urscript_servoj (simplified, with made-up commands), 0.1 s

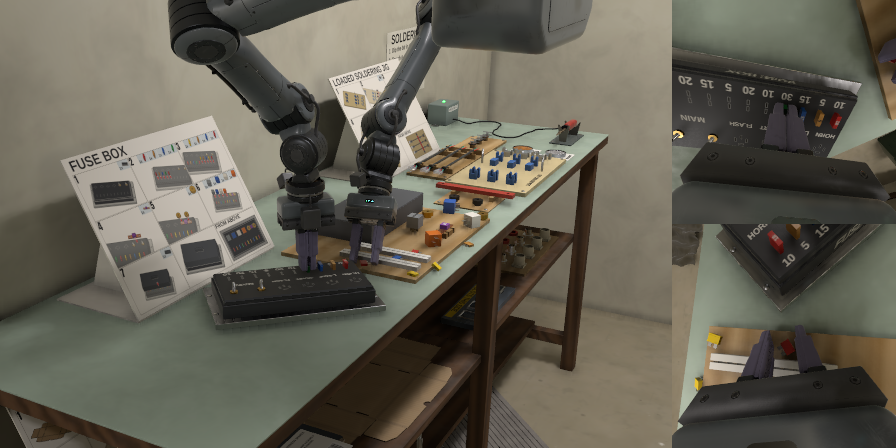R joints 60 35 -123 97 -19 -3 -144, 282 -60 27, -13 55 -83, 97 23 0, 31. L joints 72 21 -123 102 -53 -23 -57, 319 97 64, -2 -2 -100, -71 -70 3, 5. Torso joints 631. Base. Camera -436 1377 649, 45 -83 -33, -88 -48 1
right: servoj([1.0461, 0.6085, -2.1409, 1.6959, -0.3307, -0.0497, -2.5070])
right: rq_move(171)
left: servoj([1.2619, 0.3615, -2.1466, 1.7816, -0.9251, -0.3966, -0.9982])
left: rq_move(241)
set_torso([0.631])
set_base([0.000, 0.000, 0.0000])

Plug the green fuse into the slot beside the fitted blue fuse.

right: rq_move(233)
left: servoj([1.2609, 0.3628, -2.1466, 1.7814, -0.9233, -0.3971, -1.0007])
left: rq_move(201)
